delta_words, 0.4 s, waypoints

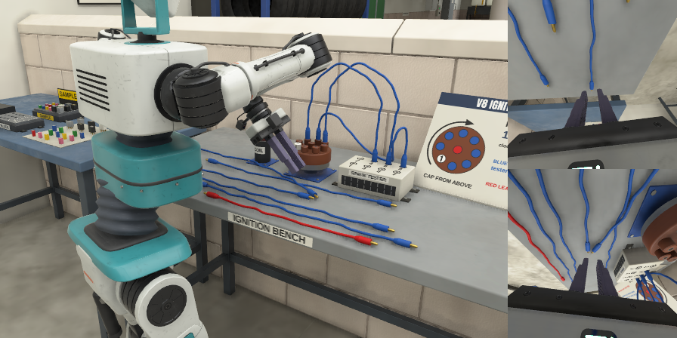R 119 432 1195, 57 77 -29, 66 -22 72, 21. L -302 417 1502, -45 85 28, -49 3 -87, 25. Base. Camera 521, 0 34 94, 100 1 0

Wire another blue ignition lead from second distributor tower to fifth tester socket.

R left 8 down 24 tipnear 11 ccw 6 tipleft 7 L left 31 down 39 away 16 tipaway 3 cw 7 tipleft 7 B500500500
